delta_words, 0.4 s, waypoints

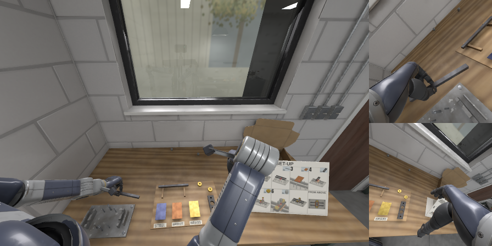R 176 404 307, 0 100 0, 31 0 95, 96, tips 15 -12 123, 21 106 124, 4 106 125, -13 107 122, -28 104 102. L -365 685 399, 4 100 -1, -19 -1 -98, 0, tips 16 -35 125, 16 -56 126, 7 -45 63, -10 -43 56, -22 -41 51. Base. Camera 803, 0 51 86, 100 0 0

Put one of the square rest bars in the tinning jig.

R right 0 tipaway 0 L left 71 up 1 near 68 tipnear 1 ccw 25 tipright 6 close 1t503470486i507531485m500500500r500501500l500500500 B500500500
